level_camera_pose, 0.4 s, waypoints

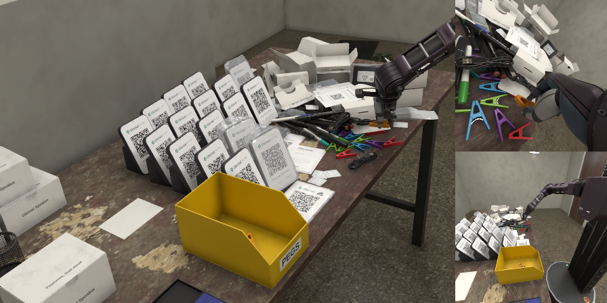R 357 705 1304, -1 100 0, 15 0 99, 8, tips 13 25 105, 13 54 106, 6 37 56, -8 34 50, -18 34 45. Camera 1521, -5 50 86, 99 10 0
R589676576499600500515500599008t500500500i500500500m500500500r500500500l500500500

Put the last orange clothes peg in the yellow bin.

R576663559499600500502500600000t501507498i501494499
